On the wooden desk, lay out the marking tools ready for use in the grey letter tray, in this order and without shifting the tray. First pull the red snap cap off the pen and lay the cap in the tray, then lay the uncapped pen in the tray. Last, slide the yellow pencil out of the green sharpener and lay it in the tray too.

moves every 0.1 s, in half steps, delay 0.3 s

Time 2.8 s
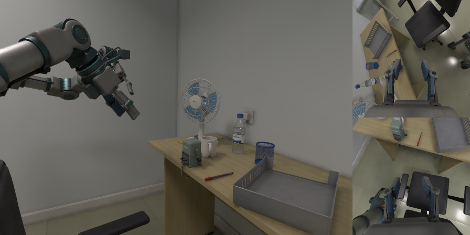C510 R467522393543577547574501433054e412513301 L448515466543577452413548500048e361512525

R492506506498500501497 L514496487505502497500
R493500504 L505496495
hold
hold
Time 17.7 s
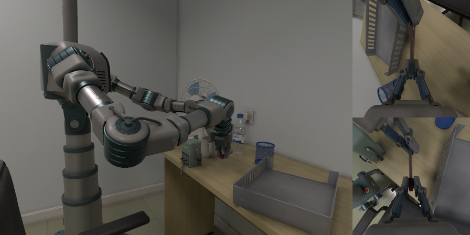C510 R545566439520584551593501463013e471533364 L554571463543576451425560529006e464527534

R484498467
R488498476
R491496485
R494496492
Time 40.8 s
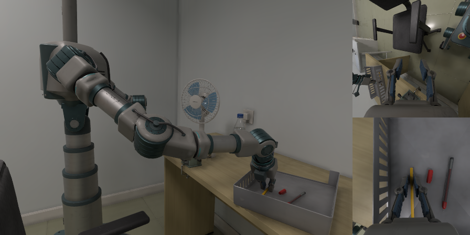C510 R581590423535584542576500436023e484536385 L462566466513574434453563562043e435542577

R496490501
R496474501
R498444501
R498418499500500500503e503482488
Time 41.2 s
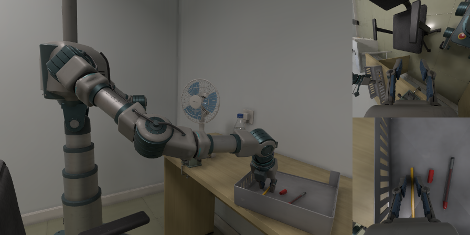C510 R581590423535584542576500436023e484536386 L462566466513574434453563562043e435542577

R493400494
R485394488500500500516
R471398468
R457408452500500500522
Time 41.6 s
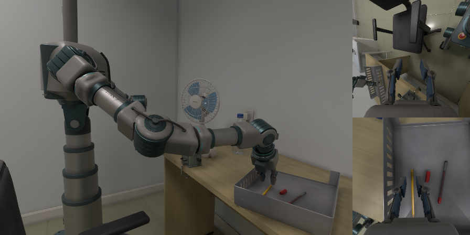C510 R581583423535584542576500435024e484534382 L462566465513574434453563562043e435542577

R446428438
R442448435501500502519
R449460441
R458468454501498502505
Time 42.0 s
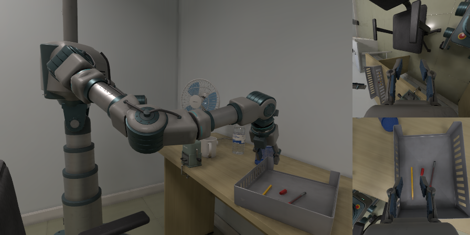C510 R576560417536584541576499435048e481528371 L462566466513574434453563562043e435542577

R471478470
R482488483
R489492493500500500500
hold
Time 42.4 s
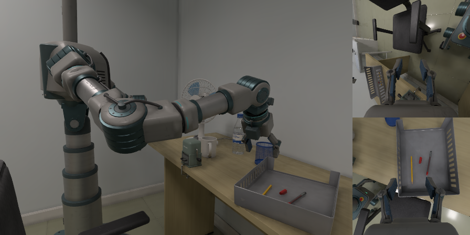C510 R566551405536584541576500435070e472523358 L462566465513574434453563562043e435542577

hold
hold
hold
hold
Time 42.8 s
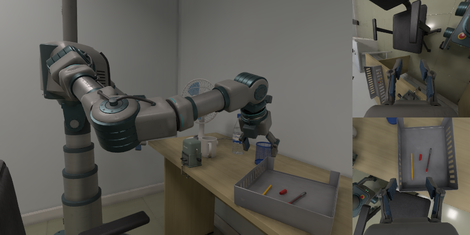C510 R563550402535584542576500435070e470522356 L462566466513574434453563562043e435542577

hold
hold
hold
hold
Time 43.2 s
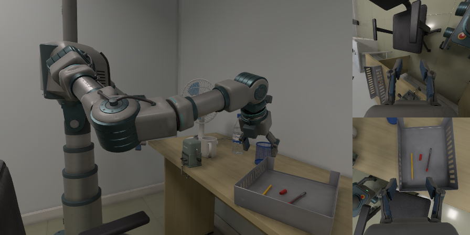C510 R563550402535584542576500435070e470522356 L462566466513574434453563562043e435542577

hold
hold
hold
hold
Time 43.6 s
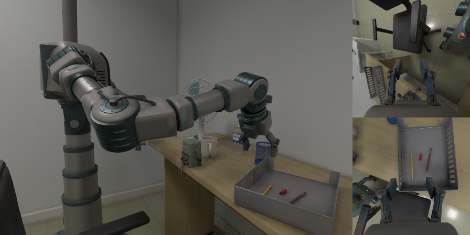C510 R563550402535584542576500435070e470522356 L462566466513574434453563562043e435542577

done
